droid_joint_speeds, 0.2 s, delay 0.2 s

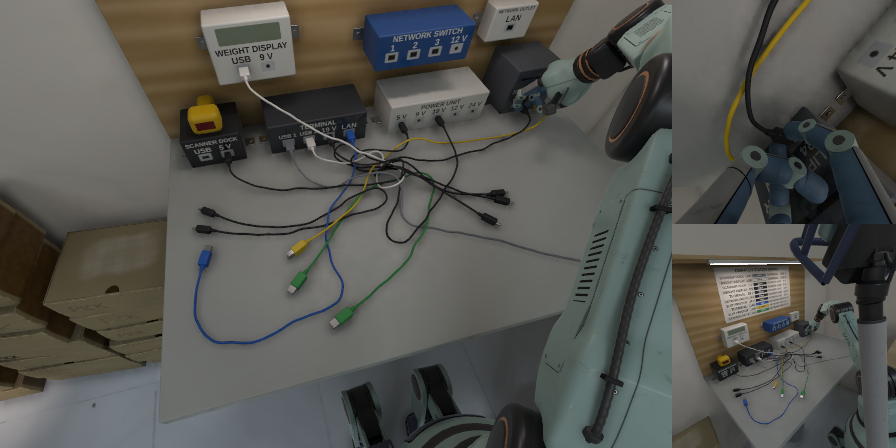R joints 43 44 54 37 59 -68, 584 -414 887, 49 10 -87, 85 15 50, 18, tips 0 28 102, 12 1 145, -11 -1 144. Torso joints 133. Base. Head -15 56. Camera 55 192 1371, 54 -14 -83, -26 -97 0

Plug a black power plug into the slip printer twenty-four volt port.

[-0.06, -0.16, 0.29, -0.10, -0.37, 0.50, 0.97, 0.000, 0.000, 0.000, 0.000, 0.000, 0.000, 0.000, 0.000, 0.000, 0.000, 0.000, 0.000, 0.00, 0.00, 0.00]
